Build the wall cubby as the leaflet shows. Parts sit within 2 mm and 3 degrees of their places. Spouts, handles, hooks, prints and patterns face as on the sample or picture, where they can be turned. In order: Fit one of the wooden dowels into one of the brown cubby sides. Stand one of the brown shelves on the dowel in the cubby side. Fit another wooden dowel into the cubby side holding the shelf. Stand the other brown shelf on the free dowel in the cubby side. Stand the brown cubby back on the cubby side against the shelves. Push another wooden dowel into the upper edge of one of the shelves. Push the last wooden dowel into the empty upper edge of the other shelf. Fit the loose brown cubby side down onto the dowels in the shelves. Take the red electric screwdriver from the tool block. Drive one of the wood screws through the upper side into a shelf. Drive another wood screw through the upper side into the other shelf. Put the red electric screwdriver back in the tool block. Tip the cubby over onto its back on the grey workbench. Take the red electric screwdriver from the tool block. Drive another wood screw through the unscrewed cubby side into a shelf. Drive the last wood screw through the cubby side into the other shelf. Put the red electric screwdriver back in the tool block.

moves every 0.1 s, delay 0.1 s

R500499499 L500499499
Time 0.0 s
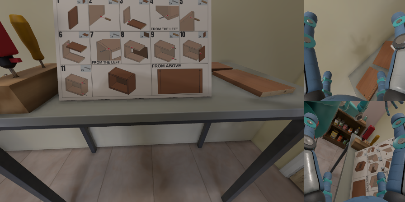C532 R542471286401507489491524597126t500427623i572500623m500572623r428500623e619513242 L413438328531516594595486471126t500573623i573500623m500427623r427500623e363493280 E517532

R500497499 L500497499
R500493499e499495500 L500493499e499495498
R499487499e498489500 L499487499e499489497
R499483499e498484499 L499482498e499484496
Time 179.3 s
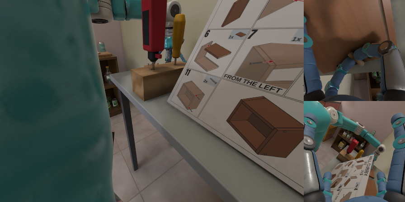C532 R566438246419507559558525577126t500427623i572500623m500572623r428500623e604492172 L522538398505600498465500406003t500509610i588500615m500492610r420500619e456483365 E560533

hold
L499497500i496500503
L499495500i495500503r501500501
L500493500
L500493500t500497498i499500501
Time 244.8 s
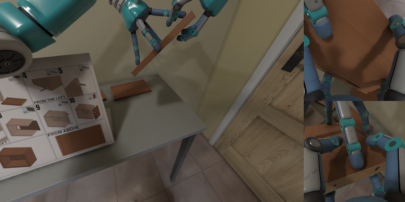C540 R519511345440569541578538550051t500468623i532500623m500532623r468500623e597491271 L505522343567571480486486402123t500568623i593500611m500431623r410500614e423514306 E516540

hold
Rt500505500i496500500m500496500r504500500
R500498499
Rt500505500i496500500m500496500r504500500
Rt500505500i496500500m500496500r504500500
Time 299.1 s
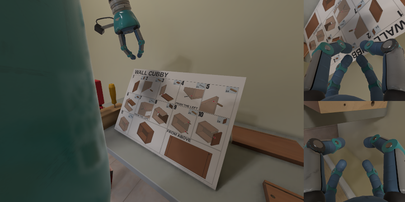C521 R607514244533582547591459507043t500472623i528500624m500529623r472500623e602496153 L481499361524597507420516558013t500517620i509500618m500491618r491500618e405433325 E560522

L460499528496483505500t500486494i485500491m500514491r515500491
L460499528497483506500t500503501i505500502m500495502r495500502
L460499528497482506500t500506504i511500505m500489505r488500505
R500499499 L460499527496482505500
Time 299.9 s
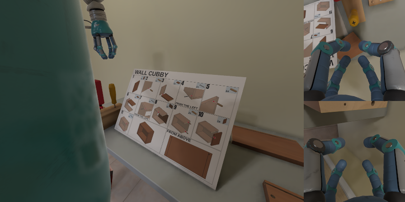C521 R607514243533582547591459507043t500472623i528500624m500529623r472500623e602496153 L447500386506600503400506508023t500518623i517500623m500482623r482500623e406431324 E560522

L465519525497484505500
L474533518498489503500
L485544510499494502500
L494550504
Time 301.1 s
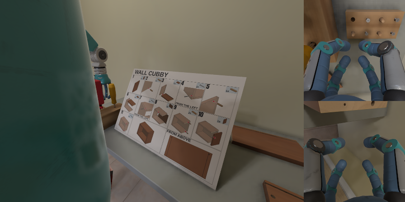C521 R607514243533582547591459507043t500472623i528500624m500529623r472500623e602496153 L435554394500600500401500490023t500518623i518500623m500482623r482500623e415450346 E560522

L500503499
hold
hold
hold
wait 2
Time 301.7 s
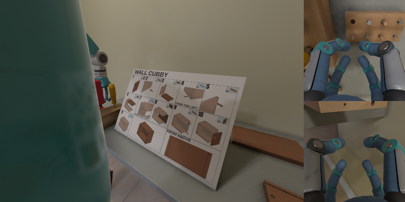C521 R607514243533582547591459507043t500472623i528500624m500529623r472500623e602496153 L435555394500600500401500490023t500518623i518500623m500482623r482500623e415450347 E560522

L500499501
hold
hold
hold
L499508497
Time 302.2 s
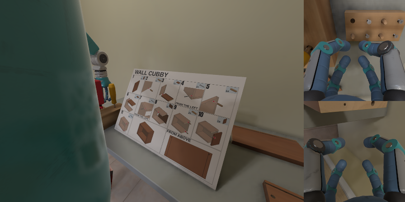C521 R607514243533582547591459507043t500472623i528500624m500529623r472500623e602496153 L435556394500600500401500490023t500518623i518500623m500482623r482500623e415451347 E560522

L498518495
L498522495
L499519498
L499516499
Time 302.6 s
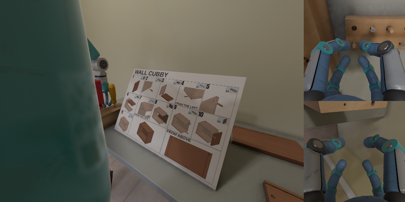C521 R607514243533582547591459507043t500472623i528500624m500529623r472500623e602496153 L435564393500600500401500490023t500518623i518500623m500482623r482500623e417455349 E560522

L499513499
L499508499
L500502500
hold
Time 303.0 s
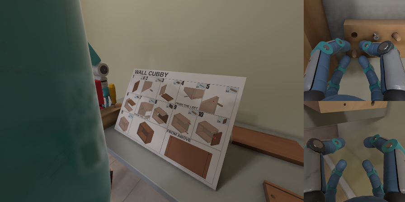C521 R607514243533582547591459507043t500472623i528500624m500529623r472500623e602496153 L435568392500600500401500490023t500518623i518500623m500482623r482500623e418457351 E560522

L500498500
Lt500495500i497500500m500504500r503500500
Li496500500r504500500
Lt500495500i496500500m500505500
Lt500495500i496500500m500505500r504500500
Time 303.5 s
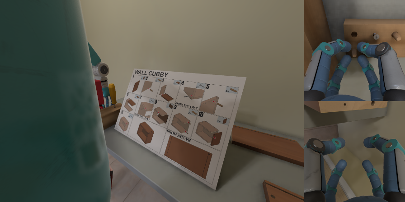C521 R607514243533582547591459507043t500472623i528500624m500529623r472500623e602496153 L435568392500600500401500490016t500514623i515500623m500485623r485500623e418457351 E560522

Lt500495500i496500500m500505500r504500500
Lt500495500i495500500m500505500r504500500
Lt500495500i495500500m500505500r504500500
Lt500495500i495500500m500505500r505500500
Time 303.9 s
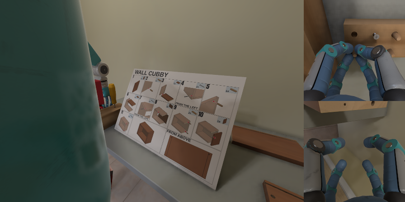C521 R607514243533582547591459507043t500472623i528500624m500529623r472500623e602496153 L435568393500600500401500490005t500508624i510500623m500490624r489500623e418457351 E560522

Lt500500499i495500500m500501499r505500500
Lt500500499i494500500r500500499
Lt500496498i498500499m500505498r503500498
Lt500485492i484500489m500519489r518500489
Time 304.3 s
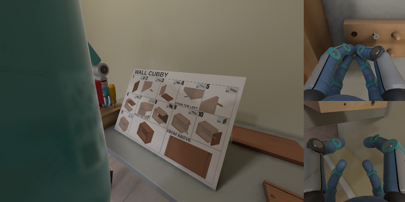C521 R607514243533582547591459507043t500472623i528500624m500529623r472500623e602496153 L435568393500600500401500490006t500508624i507500624m500489624r489500623e418457351 E560522

Lt500477485i472500476m500532477r530500478
Li473500478
Lt500480486i475500480
Li476500481
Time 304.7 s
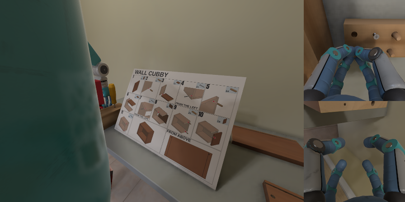C521 R607514243533582547591459507043t500472623i528500624m500529623r472500623e602496153 L435568392500600500401500490001t500506623i505500622m500491623r490500623e418457351 E560522

hold
hold
Li475500480 E492503
E469513
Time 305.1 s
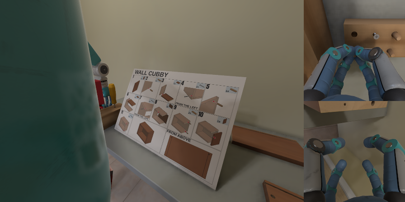C522 R607514244533582547591459508043t500472623i528500624m500529623r472500623e602496153 L434568392500600500401500489001t500506623i505500622m500492623r491500623e417457350 E559522

E436527
E403542
E380552
E373555
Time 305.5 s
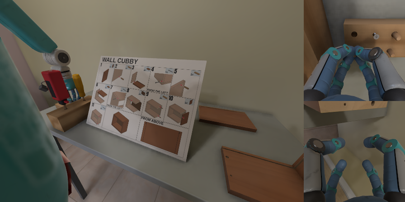C532 R591511287511582556580459545043t500472623i528500624m500529623r472500623e625493203 L373564352500600500414500449001t500506623i505500622m500492623r491500623e375454307 E535532

E382551
Lt500480486i476500480 E407540
Lt500480485m500529477r528500479 E443525
hold
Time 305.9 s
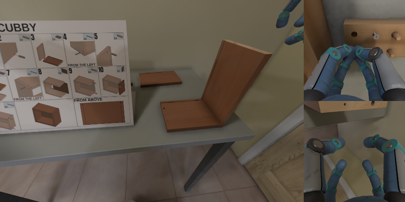C541 R565508317490582556559459570043t500472623i528500624m500529623r472500623e626490250 L338561299500600500438500422001t500506623i505500622m500492623r491500623e356450258 E514541

Lt500481485
Li477500480r528500480
Lt500482486
Lt500483487i479500482r529500479
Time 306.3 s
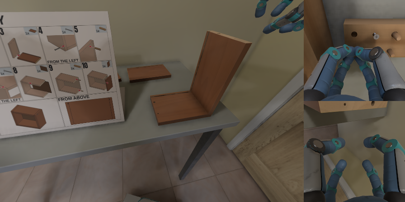C542 R562507320488582556556459572043t500472623i528500624m500529623r472500623e625489255 L336561294500600500440500420000t500505622i504500621m500492623r490500623e355450253 E512542

Lt500483487
Lt500484487i481500483
L500497499t500483487i479500483
L500486499
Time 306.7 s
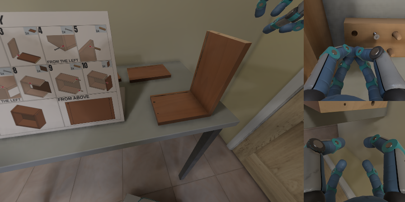C542 R562507320488582556556459572043t500472623i528500624m500529623r472500623e625489255 L336561294500600500440500420001t500506621i505500620m500492623r490500623e355450253 E512542

L500472499
L500460499t500482488i478500484m500530476
L500453500
L500448500
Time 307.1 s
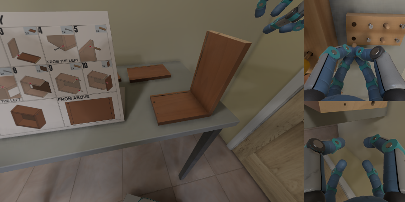C542 R562507320488582556556459572043t500472623i528500624m500529623r472500623e625489255 L336542294500600500440500420000t500506622i504500621m500492623r490500623e357441246 E512542

L500445499
L500444499t500481488i477500483
L501445499
L501445500t499481488m498530476r529499478
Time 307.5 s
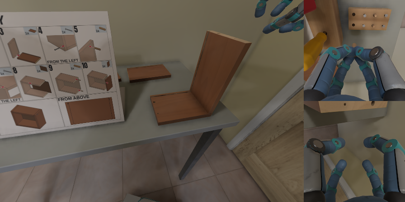C542 R562507320488582556556459572043t500472623i528500624m500529623r472500623e625489255 L336522294500600500440500420001t500506623i504500621m500492623r490500623e361431237 E512542

L501445500t499481487m498530476r529499478
L507446501500501500500t499481487m498531475r529499478
L517451502500503500500m498530475r529499478
L532464505500506500500t499480486i477499482m498530475r529499478
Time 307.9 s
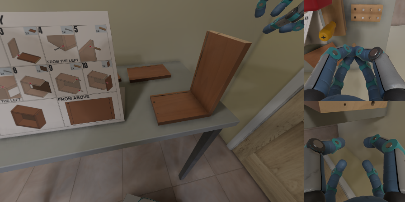C542 R562507320488582556556459572043t500472623i528500624m500529623r472500623e625489255 L341497295499600500437500422000t500505623i504500621m500492623r490500623e366425230 E512542

L545478508500508499500t499481487i477499482m498531475r529499478
L551490509500509499500t499481487m498530476r529499479
L553497510500510500500t499480486i477499482m498530475r529499478
L553499510500510500500t499481487i477499483m498530476r529499478
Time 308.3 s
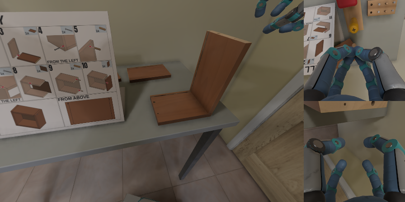C542 R562507320488582556556459572043t500472623i528500624m500529623r472500623e625489255 L360493298499600500428500430000t500505623i504500621m500492623r490500623e368423228 E512542

L554499509500510499500t499481487i477499483m497530476r529499478
L554499509500510499500t499480486i477499482m497530475r529499478
L554499510500510500500t499481487i477499482m497531475r529499478
L554500510500510499500t499481486i477499482m497530475r529499478
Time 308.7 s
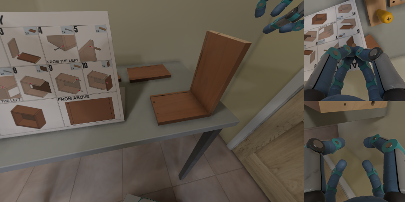C542 R562507320488582556556459572043t500472623i528500624m500529623r472500623e625489255 L384493302499600500419499442000t500506623i504500621m500492623r490500623e365425234 E512542

L554500509500510499500t499480486i477499482m497530475r529499478
L553499509500509499500t499480486i477499482m497530476r529499478
L552499509500509499500t499481487i477499482m497530476r529499478
L550500509500509499500t499481487i477499482m497530476r529499478e489561565
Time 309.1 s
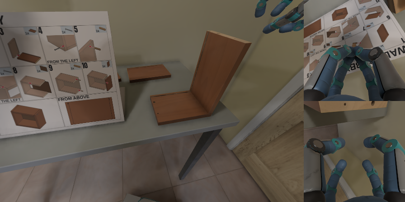C542 R562507320488582556556459572043t500472623i528500624m500529623r472500623e625489255 L407493306500600500411499454000t500506623i504500621m500492623r490500623e359438252 E512542

L550500509500509499500t499480487i477499482m497530476r529499478e502563571
L552499509500509500500t499480486i477499482m497530476r529499478e518550571
L554499509500510500500t499481487i477499483m497530476r529499478e531530565
L555499509500510499500t498481487i477499483m497530476r529499478e536510554
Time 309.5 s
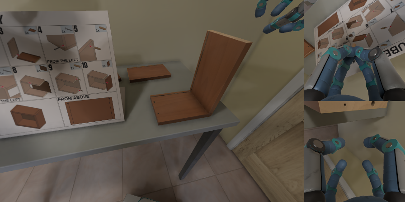C542 R562507320488582556556459572043t500472623i528500624m500529623r472500623e625489255 L432493311500600500405500469000t500506623i504500621m500492623r490500623e366459282 E512542

L554500508500510499500t498480487i477499483m497530476r529499478e538497545
L553503508500510500500t498481486i477499482m497530475r529499477e541497541
L553509508500510500500t498481486i477499482m497530475r530499477e544498537
L550517508500510500500t498480486i477499482m496530475r529499477e542502531
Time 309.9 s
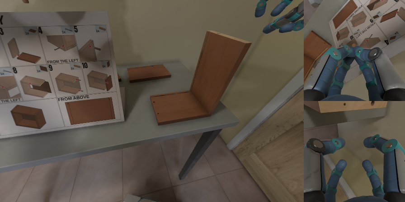C542 R562507320488582556556459572043t500472623i528500624m500529623r472500623e625489255 L452496314499600500402499482000t500506623i504500622m500492623r490500623e384459301 E512542

L546524508500509499500t498478484i475499479m497532472r532499474
L541531507500508499500t498475481i472499475m497535468r534499470
L537537506501507499500t498478484i475499479m497533472r533499474
L534541505501506500500t498481486i478499483m496530476r530499477
